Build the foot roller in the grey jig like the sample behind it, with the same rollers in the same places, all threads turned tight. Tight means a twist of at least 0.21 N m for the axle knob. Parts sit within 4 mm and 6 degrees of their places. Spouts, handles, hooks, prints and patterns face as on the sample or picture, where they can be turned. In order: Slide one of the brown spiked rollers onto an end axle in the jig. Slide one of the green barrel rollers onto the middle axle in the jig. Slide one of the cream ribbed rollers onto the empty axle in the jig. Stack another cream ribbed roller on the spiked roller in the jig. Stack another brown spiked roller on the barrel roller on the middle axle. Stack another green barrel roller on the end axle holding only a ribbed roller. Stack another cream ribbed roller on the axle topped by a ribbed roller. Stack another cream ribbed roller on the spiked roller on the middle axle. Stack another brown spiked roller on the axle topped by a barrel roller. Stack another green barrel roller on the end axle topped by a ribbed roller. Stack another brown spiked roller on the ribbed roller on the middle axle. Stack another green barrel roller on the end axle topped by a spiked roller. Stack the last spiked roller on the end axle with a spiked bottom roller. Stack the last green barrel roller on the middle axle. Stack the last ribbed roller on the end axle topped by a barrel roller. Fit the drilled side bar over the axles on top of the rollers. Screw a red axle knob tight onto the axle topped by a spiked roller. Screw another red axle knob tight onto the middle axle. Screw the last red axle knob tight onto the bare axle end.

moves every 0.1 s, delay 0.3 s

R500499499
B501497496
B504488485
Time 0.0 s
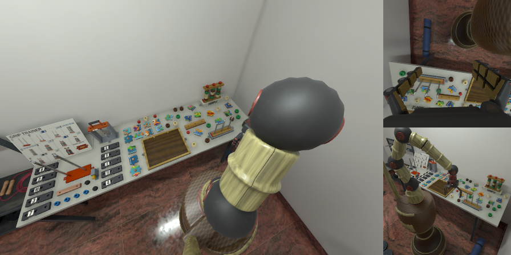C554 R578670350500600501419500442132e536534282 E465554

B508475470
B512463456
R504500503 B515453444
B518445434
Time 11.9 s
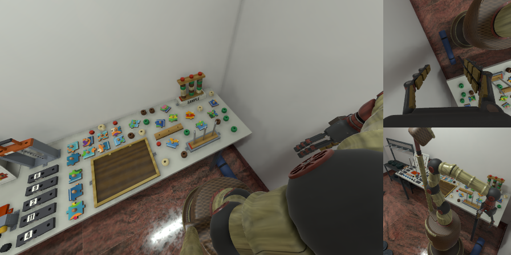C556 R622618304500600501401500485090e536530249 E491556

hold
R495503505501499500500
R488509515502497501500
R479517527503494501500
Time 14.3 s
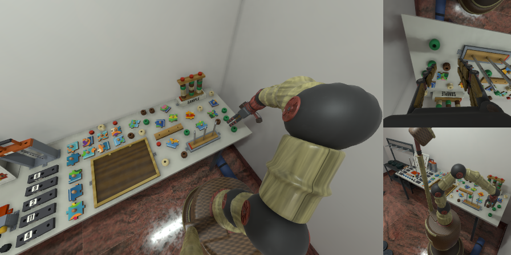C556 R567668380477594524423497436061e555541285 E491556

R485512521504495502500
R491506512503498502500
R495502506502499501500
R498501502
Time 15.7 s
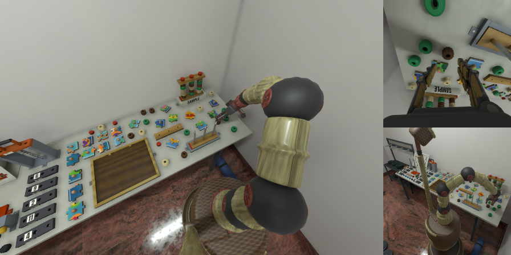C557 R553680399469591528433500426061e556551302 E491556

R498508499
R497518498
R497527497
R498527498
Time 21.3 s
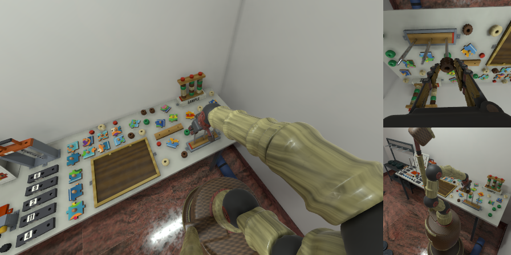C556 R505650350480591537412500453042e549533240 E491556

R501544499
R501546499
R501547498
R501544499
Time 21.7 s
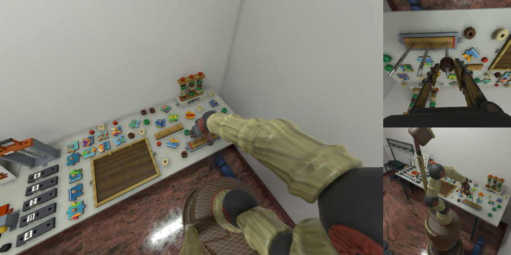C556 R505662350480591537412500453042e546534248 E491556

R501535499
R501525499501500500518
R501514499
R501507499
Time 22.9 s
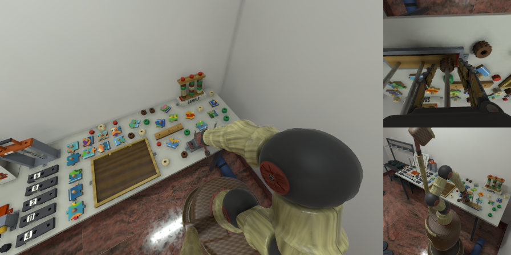C556 R505690349481591538412501453060e540545264 E491556

R501453500e509479476
R501446500
R501441500
R501442500
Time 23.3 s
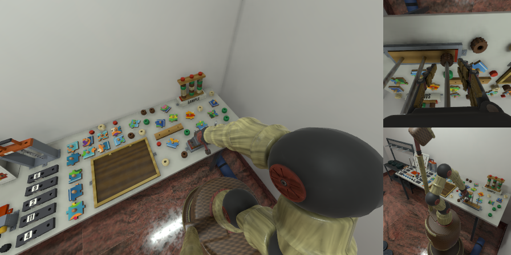C556 R505683349481591538412501453060e541541262 E491556

R500441503
R498444507499498500500
R493455516499491500500
R489470525499485500500
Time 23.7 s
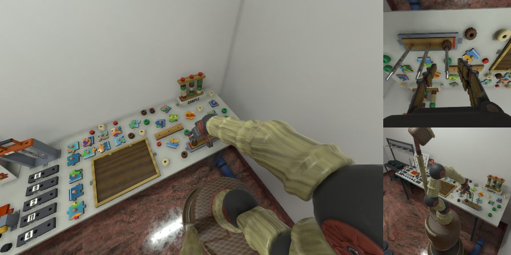C556 R505660350480590538412501453060e547535247 E491556

R487487530500481501500
R487499529500480501500
R490510521500481501500
R494518514501481501500
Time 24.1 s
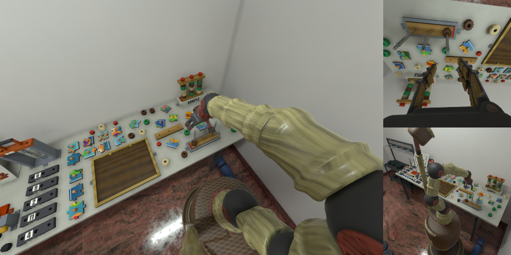C556 R501644357475591534420500440060e547533245 E491556

R496525510501481501500
R496530510501481500500
R495533510501481500500
R495534510501480501500
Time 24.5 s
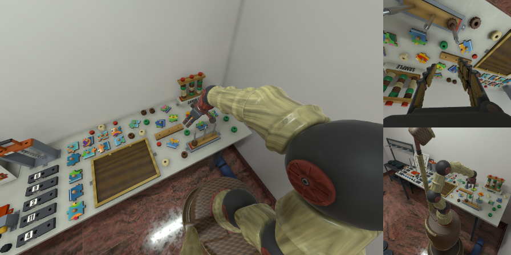C556 R497650365466591525440500420060e543534259 E491556

R495533510500480501500
R496533510500481500500
R496531509501482500500
R496528508501484501500
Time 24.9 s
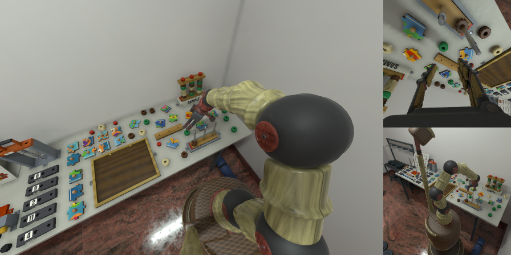C556 R495664370460591515465500406060e540539275 E491556

R497520506501488501500
R499513504501492500500
R500505501501496500500
R501502500500498500500
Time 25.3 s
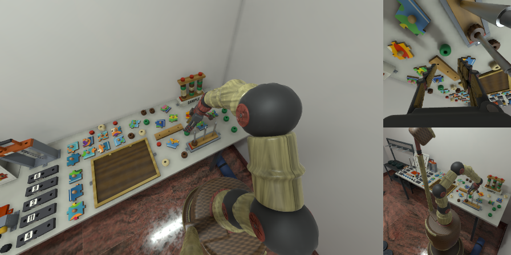C557 R492677374458591504489500401060e537546291 E491556

hold
R501499500
hold
hold
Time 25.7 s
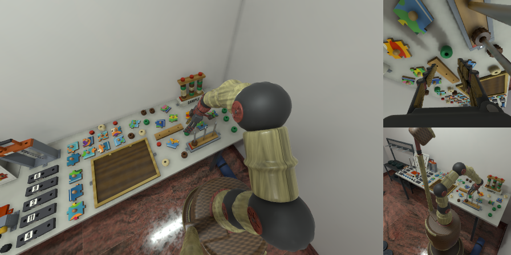C557 R492680375458591502495500400060e536549296 E491556

R501509499
R501520500
R501529500
R501529500
R501524499
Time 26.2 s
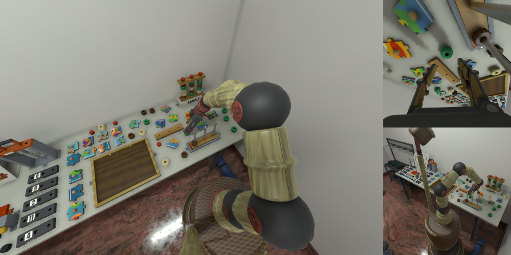C556 R492681375458591502495500400060e536550297 E491556

R501516499501500500474
R501508499
R501505498
hold
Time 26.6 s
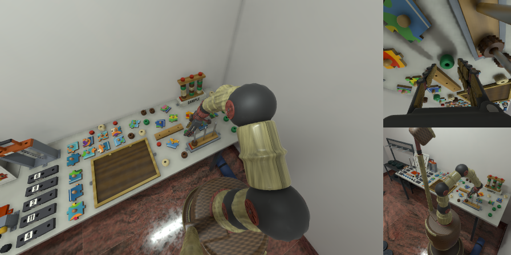C557 R492694375458591502495500400060e535556303 E491556

hold
hold
hold
hold
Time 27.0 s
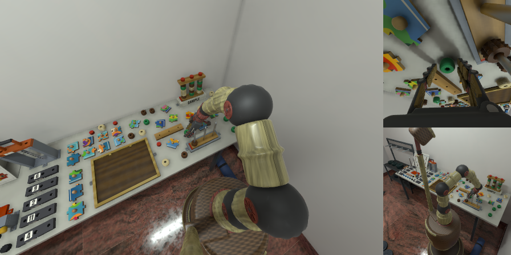C557 R492697375458591502495500400056e534557304 E491556

hold
R501484499
R502469499
R506455497
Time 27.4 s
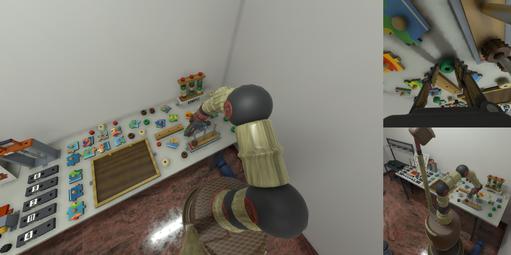C557 R492697375458591502495500400043e534557304 E491556

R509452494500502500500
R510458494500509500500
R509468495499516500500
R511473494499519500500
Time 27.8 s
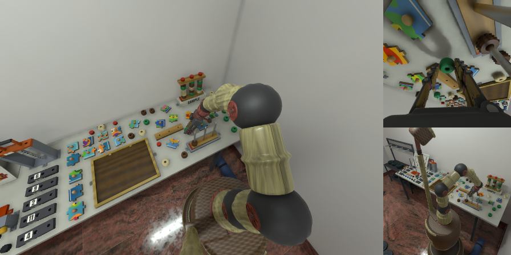C557 R493686375458591503495501400042e536552298 E491556

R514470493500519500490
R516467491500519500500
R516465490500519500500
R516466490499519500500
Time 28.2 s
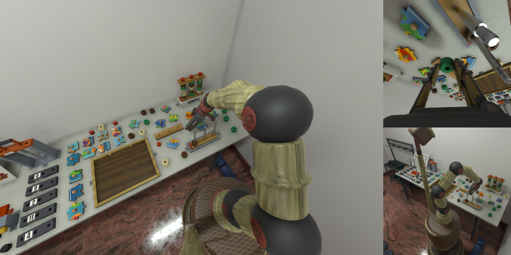C557 R497672373459591510476500403042e539544285 E491556

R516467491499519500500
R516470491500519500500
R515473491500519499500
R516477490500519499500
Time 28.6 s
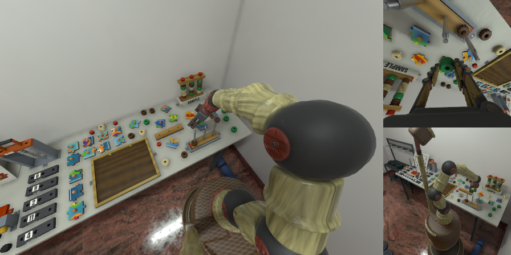C556 R503659369463590522450500413041e542537269 E491556

R518481489500519500500
R524486486500518500500
R528490483499517500500
R524494485499514500500
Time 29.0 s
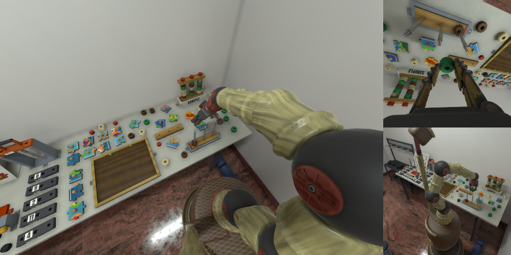C556 R509648366471590531428501430041e544533255 E491556

R517498490500509499500
R509501495500505499500
R505500497
R503499498500501500500
